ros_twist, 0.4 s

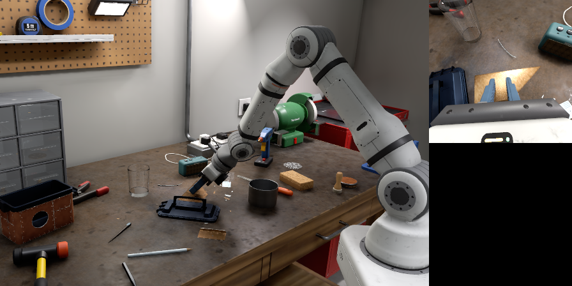R 558 -389 922, 60 -22 -77, -33 -94 1, 23. Camera 466 849 1481, 3 -95 -31, -100 -4 4

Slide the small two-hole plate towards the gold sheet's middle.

twist: {linear: {x: -0.001, y: 0.000, z: -0.009}, angular: {x: 0.00, y: 0.00, z: 0.00}}
gripper: {position: 0.019}
